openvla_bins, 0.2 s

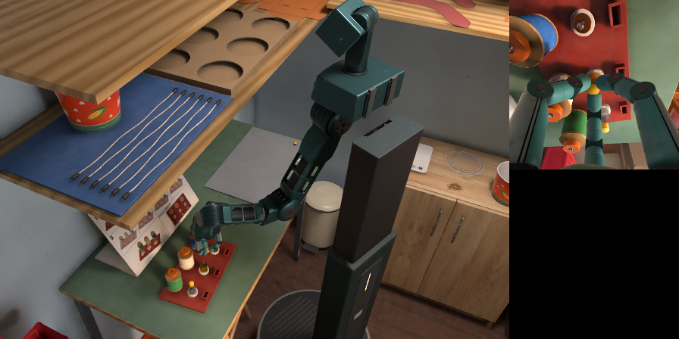R -164 272 1567, -1 75 66, 49 58 -65, 10, tips 0 -14 151, 10 6 152, -13 7 152. Base. Camera 2223, 1 -75 -66

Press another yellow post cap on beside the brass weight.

121 142 120 128 125 126 0 128 128 128 128 128 128 128 128 128 128 128 128
